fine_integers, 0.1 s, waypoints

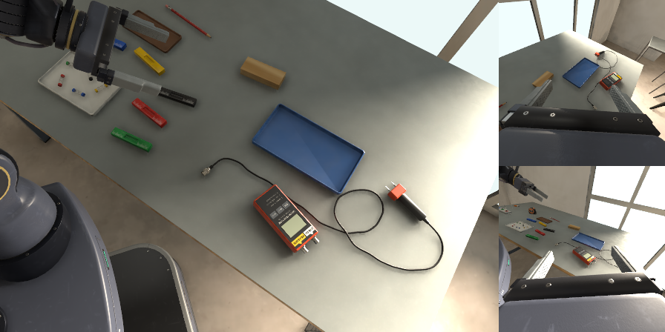R 381 -199 1070, 45 86 -23, 89 -41 22, 110. L 380 308 1068, 82 -33 -46, -34 -94 5, 110. Camera 372 -129 1572, 17 36 -92, 94 -33 4
38091,-19860,106972,-16876,-12957,-15247,11000,37969,30770,106793,24780,-3996,14800,11000

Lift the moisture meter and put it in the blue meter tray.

38091,-19860,106972,-16876,-12957,-15247,7000,37969,30770,106793,24780,-3996,14800,9400
